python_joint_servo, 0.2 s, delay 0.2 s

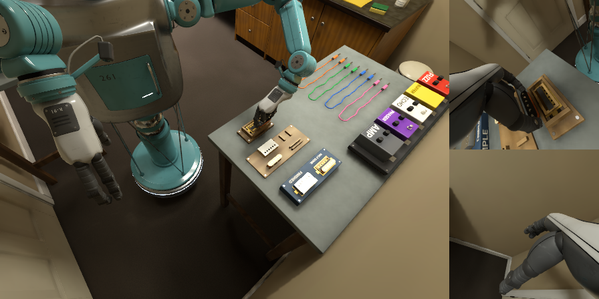R joints 116 16 -77 89 70 -96 69, 552 -33 350, 0 0 -100, 100 0 0, 96, tips 15 -12 123, 21 106 124, 4 106 125. L joints 20 98 -35 104 133 -52 -83, 369 420 74, 0 1 -100, -32 95 1, 40, tips 15 -9 124, 15 -84 125, 6 -44 63. Torso joints 264. Base. Camera 795 92 700, -49 20 -85, 36 93 1
right.servo_j([2.026, 0.282, -1.343, 1.549, 1.226, -1.683, 1.209])
right.gripper.move(0.096)
right.move_thumb(0.015, -0.012, 0.123)
right.move_index(0.021, 0.106, 0.124)
right.move_middle(0.004, 0.106, 0.125)
left.servo_j([0.345, 1.703, -0.612, 1.818, 2.314, -0.912, -1.445])
left.gripper.move(0.040)
left.move_thumb(0.015, -0.009, 0.124)
left.move_index(0.015, -0.084, 0.125)
left.move_middle(0.006, -0.044, 0.063)
torso.move(0.264)
base.move(0.000, 0.000, 0.000)

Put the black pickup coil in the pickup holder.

right.servo_j([2.025, 0.282, -1.343, 1.550, 1.226, -1.682, 1.209])
left.servo_j([0.374, 1.785, -0.754, 1.955, 2.374, -0.764, -1.493])
left.gripper.move(0.025)
left.move_thumb(0.016, -0.020, 0.124)
left.move_index(0.016, -0.074, 0.125)
